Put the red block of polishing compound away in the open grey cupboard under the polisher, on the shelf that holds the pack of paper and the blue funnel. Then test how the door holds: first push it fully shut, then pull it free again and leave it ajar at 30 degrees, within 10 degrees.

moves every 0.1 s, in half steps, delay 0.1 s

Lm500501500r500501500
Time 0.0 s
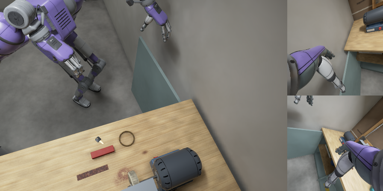C561 R445654361500600500592500460096t515488623i521606624m504606625r487607622e367655357 L530650413500600500408500539096t515512623i521394624m504394625r487393622e519631491

R509506484500504500500t500506501i500494501m500494500r500494500 Lt500494501i500506501m500506500r500506500
R523516463499512498500t500511501i500489501m500488500r500488500 Lt500489501i500511501m500512500r500512500
R536528439499520498500t500511501i500488501m500488500r500488500 Lt500488501i500512501m500512500r500512500
R546536422498526497500t500512500i500488500m500488500r500488500 Lt500487500i500512500m500512500r500512500
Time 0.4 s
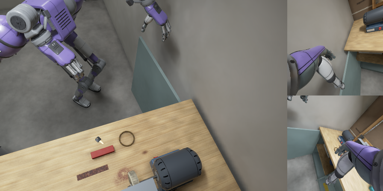C561 R448657356500600500589500455086t515496624i521596626m504598625r488598622e368655357 L530650413500600500408500539086t515504624i521404626m504403625r488402622e519631491

R549538413496528498500t500512500i500489500m500488500r500488500 Lt500488500i500511500m500512500r500512500
R552540409496530498500t500512500i500489500m500488500r500488500 Lt500499500i500499500m500501500r500506500
R553540411496528498500t500502500i500499500m500497500r500494500 Lt500488500i500505500m500504500r500506500
R553540411495530496500t500511500i500495500m500498500r500495500 Lt500497500i500503500m500503500r500502500
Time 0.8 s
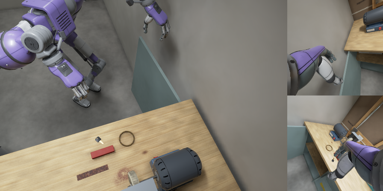C561 R457664338501600499579499438058t515510624i521583626m504583625r488583622e371654355 L530650413500600500408500539067t515494625i521411626m504412625r488414622e519631492

R553540411495530496500t500501500i500497500m500497500 Lt500497500i500503500m500505500r500503500
R551540412497528495500t500503500i500495500m500495500r500497500 Lt500498500i500501500m500501500r500501500
R553540411497528495500t500501500i500499500m500499500r500498500 Lt501484498i500508499m500504499
R552538413495530496500t501516498i500492499m500497499 Lt500500499i500502500m500502500
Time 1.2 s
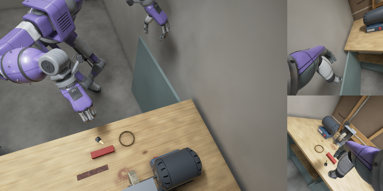C561 R468673320502600497565496424051t515514625i521579626m504580625r488579622e380653351 L530650413500600500408500539056t515487625i521416626m504416625r488417622e519631492

R552540413496530498500t500501500i500499500m500498500 Lt500504500m500501500
R554540412496528498500t500506499i500495499m500496499
R551548415495528496500t499493500i500503500m500499500e564492488 Le500502500
R546558422495526496500t500496500i500502500
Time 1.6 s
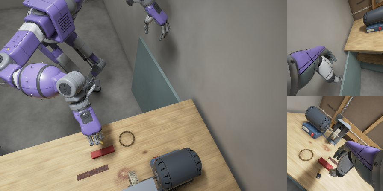C561 R478681301502600495548494413040t515521624i521575625m504577625r488578622e393652347 L530650413500600500408500539054t515487624i521418626m504418625r488417622e519631492

R534558440495520496500
R519558468
R509542484499506498500
hold
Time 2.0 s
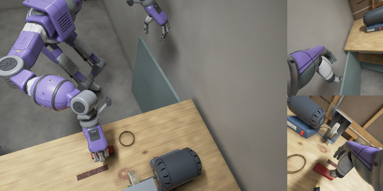C561 R483693291503600492538492408046t515516624i521578625m504577625r488578622e402652345 L530650413500600500408500539055t515488624i521418626m504418625r488417622e519631491

hold
hold
R500504500
R502528503
R503554505e499500498
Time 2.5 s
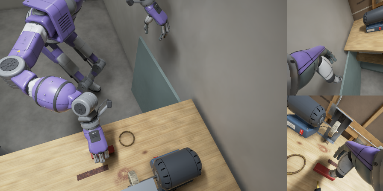C561 R484694290503600492536492407046t515516624i521578625m504577625r488578622e403652345 L530650413500600500408500539055t515488624i521418626m504418625r488417622e519631491

R503566505
R502560503t500502500i500498500m500498500r500497500
R499550503t500504500m500499500
R501538502t500502500r500498500e502498499
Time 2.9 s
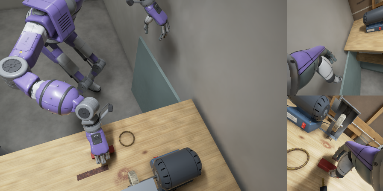C561 R484706291503600492536492407046t515516624i521577625m504577625r488578622e404653345 L530650413500600500408500539055t515488624i521418626m504418625r488417622e519631491

R500522500t500504500i500495500m500496500r500495500
R500508500t500504500r500495500
Ri500495500m500496500r500495500
Rt500503500i500495500m500496500r500495500
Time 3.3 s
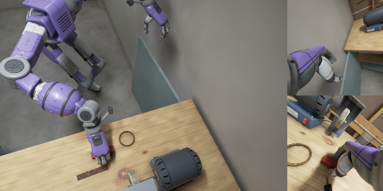C561 R484712291503600492536492407037t515521624i521572625m504573625r488572622e404653345 L530650413500600500408500539055t515488624i521418626m504418625r488417622e519631491

Rt500503500i500495500m500496500r500495500
Rt500503500i500495500m500496500r500495500
Rt500504500i500495500m500496500r500495500
Rt500499500i500495500m500496500r500495500
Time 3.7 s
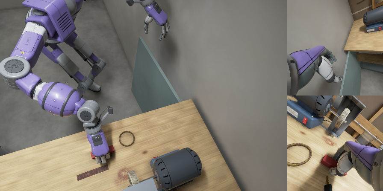C561 R484712291503600492536492407028t515524624i521566625m504569625r488566622e404653345 L530650413500600500408500539055t515488624i521418626m504418625r488417622e519631491

Ri500499500m500496500r500499500
R500490500i500501500m500496501 Lt500495500i500504500m500505500r500505500
R498468501m500496501
R496446512m500495500 Lt500495500i500505500m500505500r500505500
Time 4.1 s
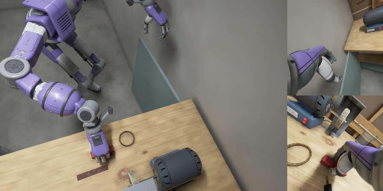C561 R484711291503600492536492407027t515522624i521565626m504564625r488564622e404653345 L530650413500600500408500539053t515487624i521418626m504419625r488418622e519631491

R492440537t500506499i500496499m500499499r500498499 Lt500496500i500505500m500505500r500505500
R486450565t500512498i500492498m500499498 Lt500496500i500506500m500505500r500505500
R479474590t500502500i500498500m500498500r500498500 Lt500496500i500506500m500505500r500505500
R473494606t500503501i500497501m500496501r500496500 Lt500496500i500506500m500505500r500505500
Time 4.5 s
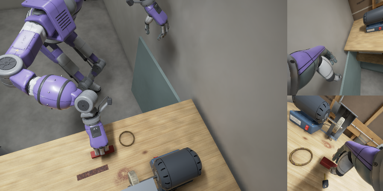C561 R483700298504600492536491407018t515528624i521562625m504561625r488563621e399651346 L530650413500600500408500539040t515481624i521425626m504426625r488425622e519631491

R471502617i500498501r500496500 Lt500496500i500507500m500505500r500505500
R472502619t500504501i500495500m500495500r500495500 Lt499496500i500507500m500505500r500505500
R473500616t500505500i500494500m500494500r500496500 Lt499496500i500507500m500505500r500505500
R473506613501500502500t500506500i500494500m500494500r500495500 Lt500496500i500507500m500505500r500505500
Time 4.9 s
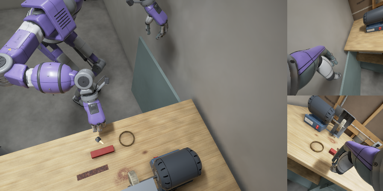C561 R478699321504600491536491407011t515531625i521558626m504556626r488559621e391653347 L530650413500600500408500539028t515476624i521434626m504432625r488431622e519631491

R476516613t500506500i500494500r500495500 Lt500495500i500507500m500505500r500505500
R484538603t500506500r500495500 Lt500495500i500507499m500505500r500505500
R496568583t499506500 Lt500495500i500507499m500505500r500505500
R507594556 Lt500495500i500506500m500505500r500505500
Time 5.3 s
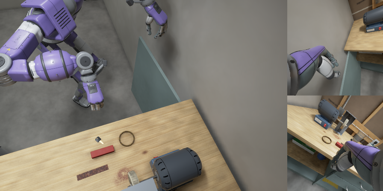C561 R474702344504600491536490407000t516538625i521552626m504551626r488552622e391653347 L530650413500600500408500539016t515471625i521442626m504439625r488438622e519631491

R517612535t500506498i500496498m500498499 Lt500495500i500505500m500505500r500505500
R522616519t501508497i499494498 Lt500495500m500505500r500505500
R525614512t501509497e577506496 Lt500495500m500505500r500505500
R521604510t501503499i499497499e578506500 Lt500495500m500505500r500505500
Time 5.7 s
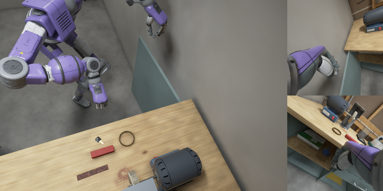C561 R477723352503600491536491407000t515541624i521551626m504550625r488551621e403654345 L530650413500600500408500539003t515465625i521449625m504445625r488444622e519631491

R517586508i500497499m500500499e570504503 Lt500494500
R509556503t501502499i500498499e552500505 Lm500501500
R506526501t501504499i500498499 Lt500494498i500503499m500502499
Rt501504498m500499500 Lt501490496i499507498m500503499
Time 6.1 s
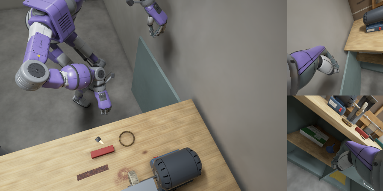C561 R480741354503600492536491407000t514540624i521550625m504550625r488551621e417655346 L530650413500600500408500539000t515460625i521448626m504449625r488449622e519631491

Lt501490496
Lt501497499i500504499m500501500
R500484500t501503499i501505501m500502500r500502500 Li500503499
R500456500t500493500i501513502m500512501r500510501 Lt501497499
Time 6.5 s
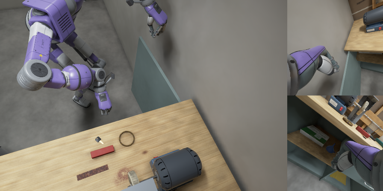C561 R481742354503600492536491407000t514539624i521548625m504549625r488551621e418654346 L530650413500600500408500539000t515458624i521449626m504451625r488449622e519631491

R500424500t500481500i501523502m500521501r500520501
R500402500t500477500i500525501m500523501r500523500 Li500501499
R500390500i500520498m500514500r500515499
R500386500m500509500r500509499
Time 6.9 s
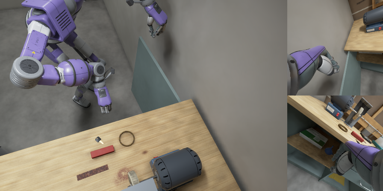C561 R481728354504600492536491407029t514523624i521567627m504568626r487569622e412650345 L530650413500600500408500539000t515460624i521450625m504451625r488449622e519631491

R498388494t501498500i500504499 Lt500496499
R502392482m500503500 Lm500499500
R503402459 Lt500496499
R506422431501502502500 Lt501496499i500499500
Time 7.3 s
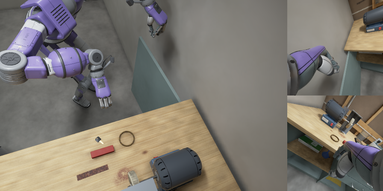C561 R481705352504600492537491407047t515516624i521578626m504577626r487578621e403645346 L530650413500600500408500539000t514461625i521451625m504451625r488449622e519631491

R507446408
R510466394501502502500
R509478389
R509482385500502500500 Lt501496498
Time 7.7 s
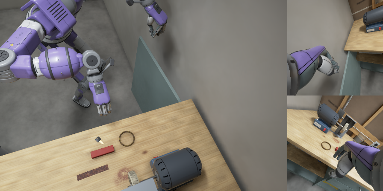C561 R482692335502600493536493407047t515516624i521578626m504578626r487578621e397645347 L530650413500600500408500539000t514461625i521451625m504450625r488449622e519631491

R509484385e506504498
R510484387500502500500 Lm500501499
R509490385500504500500
R511500388 Lt501495499
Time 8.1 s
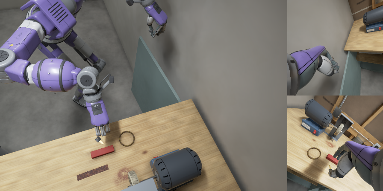C561 R483689311502600495535494406047t515516624i521578626m504578626r487578621e398645347 L530650413500600500408500539000t514461624i521451625m504450625r488449622e519631491

R507518403500502500500
R506536438
R504538471
R502524489 Li501499500
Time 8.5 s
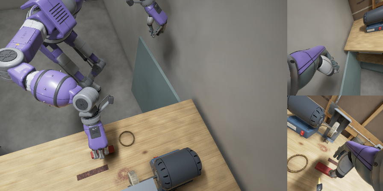C561 R484691293501600496533496406047t515516624i521578626m504578626r487578621e404643346 L530650413500600500408500539000t514461624i521451625m504451624r488449622e519631491

Lt501496498
hold
hold
R501530502 Lt500496499
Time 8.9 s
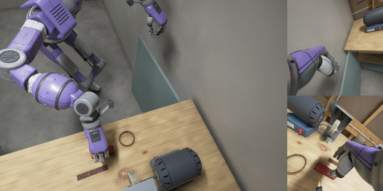C561 R484694291502600495533495406047t515516624i521578626m504578626r487578621e405643346 L530650413500600500408500539000t514461624i522452625m504451624r488449622e519631491

R501558502500498500500
R499570503
R498566501t500502500i500498500m500498500r500498500 Li500498500
R500552500t500505500i500497500 Li500498500
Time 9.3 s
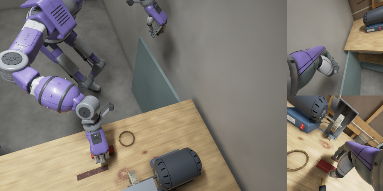C561 R484704291501600495534495406047t515516624i521578626m504578626r487578621e405645346 L530650413500600500408500539000t514461624i522452625m504451624r488449622e519631491

R500540500t500502500m500497500
R500524500t500504500i500494500m500494500r500495500
Rt500504500i500494500
Ri500494500m500494500r500495500
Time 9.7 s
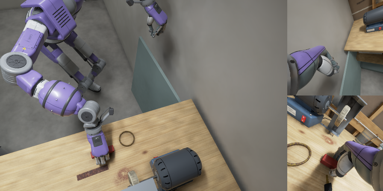C561 R484712291502600495534495406039t515519624i521574626m504574626r487575621e407647346 L530650413500600500408500539000t514461624i521452625m504451624r488449622e519631491

R500500500t500504500i500494500m500494500r500495500
Rt500503500i500494500m500494500r500495500
Rt500504500i500494500m500494500r500495500
Rt500499500i500494500m500494500r500495500
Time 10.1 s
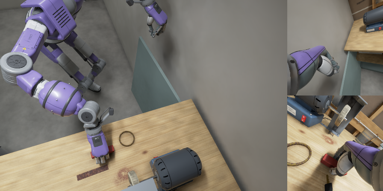C561 R484713291502600495534495406027t515524624i521566626m504566626r487568621e407647346 L530650413500600500408500539000t514461624i521452625m504451624r488449622e519631491

Rt500503499i500497499m500499499r500493500
Rt501511497i499494497m500498498r500493500
Rt501520495i499492497m500497498
Rt501522494i499490496m500496498r500497499
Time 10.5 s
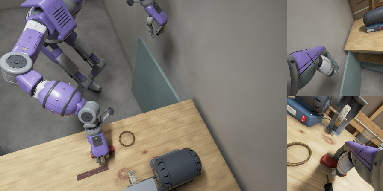C561 R484713291502600495534495406025t515523624i521563625m504563625r487562622e407647346 L530650413500600500408500539000t514461624i521452625m504451624r488449622e519631491

R501496502i500489497r501496499
R501478502m500495499
R499456503
R493442522i499488496
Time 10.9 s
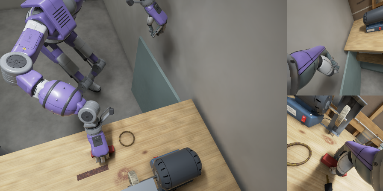C561 R484711292502600495534495406023t516525624i521563625m504563625r488562622e407646346 L530650413500600500408500539000t514461624i521452625m504451624r488449622e519631491

R488440547
R481458578
R477482601
R473498613
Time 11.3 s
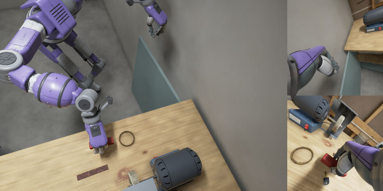C561 R482700300502600495534494406023t516525624i521563625m504563625r488562622e400646346 L530650413500600500408500539000t514461624i521452625m504451624r488449622e519631491

R473500613
R471502614
R473502616t499520494m501496498r500495498
R474510615
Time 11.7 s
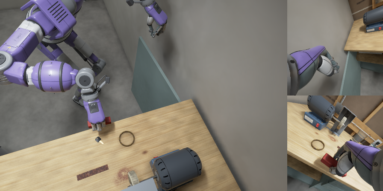C561 R477700323502600494534494406023t516525624i521563625m504563625r488561622e391650347 L530650413500600500408500539000t514461624i521452625m504451624r488449622e519631491

R478522610
R490550594e524500496 Le501500502
R501580569501498502500e542498493
R512604545e556496490
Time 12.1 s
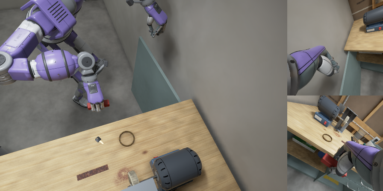C561 R473704345502600494534494406023t516525624i521563625m504562625r487561622e392650347 L530650413500600500408500539000t514461624i521452625m504451624r488449622e519631491

R520610525503498501500e566498491
R525614515503498501500e576504494
R524612510t498520495i500489497e575514500
R520594508500498500500
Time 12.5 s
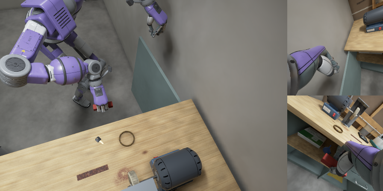C561 R477727352502600495535495407023t516525624i521563625m504562625r487561622e406650345 L530650413500600500408500539000t514461624i521452625m504451624r488449622e519631491

R515568507
R508540504
hold
hold
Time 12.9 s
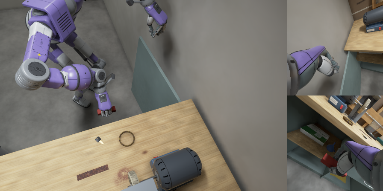C561 R480742353501600495536495407023t516525624i521563626m504562625r487561622e417654346 L530650413500600500408500539000t514461624i521452625m504451624r488449622e519631491

hold
hold
R500500500500498500500
R500506500 L500508500
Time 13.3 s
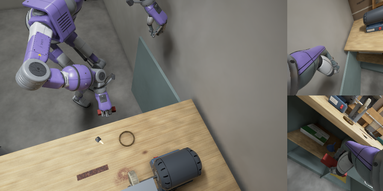C561 R480742353502600495536495407023t516525624i521563626m504562625r487561622e417654345 L530650413500600500408500539000t514461624i521452625m504451624r488449622e519631491

R498520501e504512499 L500522500e502510503
R498536501t497520494m500497499e512522499 L502536499e503520505
R500548500e514530500 L502548499e505532504
R500548500e514534500 L502550499e507536503
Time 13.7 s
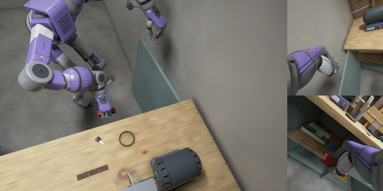C561 R480748353502600495537495407023t515525624i521563626m504563625r487561622e419656345 L530656412500600500408500539000t514461624i521452625m504451624r488449622e520633492

R500542500e509534499 L500544500501500502500e507536503
R500532500e503532498 L500532500e504530499
R500534500e502534496 L500534500e506532501
R500540500e505538497 L500540500e507536500
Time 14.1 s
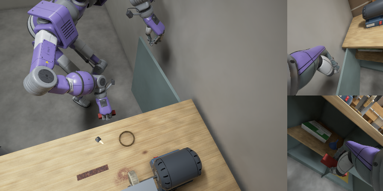C561 R480756353502600495537495407023t515525624i521563626m504563625r487561622e421663345 L530665412499600501408499539000t514461624i521452625m504451624r488449622e521640492

R502538499e505536497 L500538500e508536502
R500530500e502530496 L500532500e506530501
R500538500e504538495 L500540500e508538502
R500544500e502544496 L500542500e508544502
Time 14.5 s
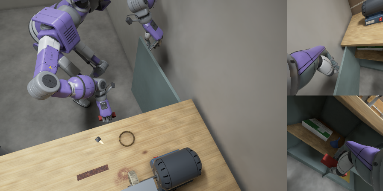C561 R480764353502600495537495407023t515525624i521563626m504563625r487561622e422670344 L530673412499600501408499539000t514461624i521452625m504451624r488449622e522647492

R500544500e502544496 L500542500e509544499
R500538500e501540494 L500538500e510538500
R500532500e499536496 L498532501499500498500e507532500
R502520499e494532495 L498522501e504526499
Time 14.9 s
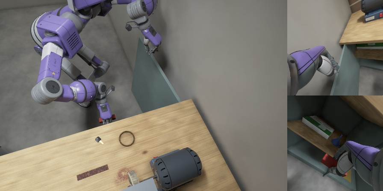C561 R480773353502600495537495407023t515525624i521563626m504563625r487561622e422679343 L530681412499600500408499539000t514461624i521452625m504451624r488449622e524656492

L498508501
L498500501
hold
hold
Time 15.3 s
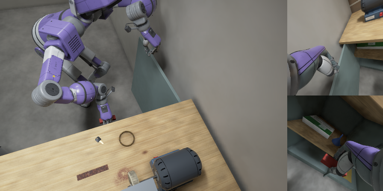C561 R480774353502600495537495407023t515525624i521563626m504563625r487562622e421683343 L530682413500600500408500539000t514461624i521452625m504451624r488449622e525659492

hold
R505524487500504500500 L522520504501492497500
R511548470500508500500 L546538507500484493500
R520568455500510500500 L569558509499478491500
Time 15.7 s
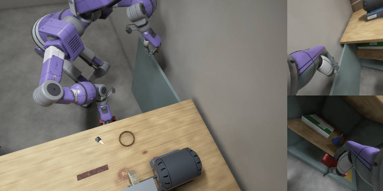C561 R481778351502600495535495407023t515525624i521563626m504563625r487562622e423684343 L533685413501600500407501536000t514461624i521452625m504451624r488449622e525660492

R525572444500510500500i500490497m500498499r501494497 L577564510498474489500
R527570433500508500500 L581568512497472488500
R530562426500506500500 L584568513498470487500
R533552417499506498500r501495498 L583570511498470487500
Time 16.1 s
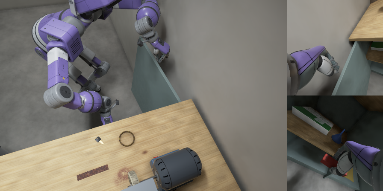C561 R486792339501600495529495404023t515525624i521563626m504563625r487562621e431689344 L549698415509600499402509518000t514461624i521452625m504451624r488449622e527666494

R537540412 L577566510499472488500
R539530408499502498500 L564556509498478489500i501498500
R539524405 L549540508499484491500
R539520405 L528520505
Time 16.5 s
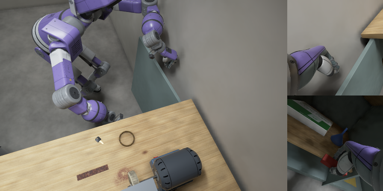C561 R493801321501600495527495404023t515525624i522563626m504563625r488562621e438694346 L564710417516599500401516500000t514461624i522452625m504451624r488449622e529673492

R537520409500500500500 L510508500499496498500
R531526428
R521536449
R512538472t499520494r500495498
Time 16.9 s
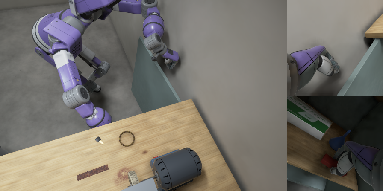C561 R499806304501600496527496404023t515525624i522563626m504563625r488562621e446701350 L567712417518598501402518497000t514461624i522452625m504451624r488449622e529675492

R507530488
R502516496
Li500498500
hold
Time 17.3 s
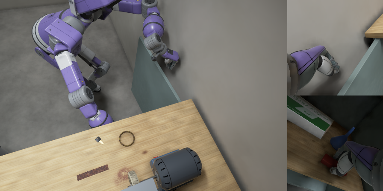C561 R501811301501600495527495404023t515525624i522563626m504563625r487562621e450709354 L567712417518598500402518497000t514461624i522452625m504451624r488449622e529675492

hold
R498502501t500510498i500495499m500499500r500498499 Li500498500
Rt500501500i500500501m500500501r500500501
Rt500499500i500501500m500501500r500501500
Rt500498500i500501500m500502500r500501500
R498502501i500502499m500503499r500502499
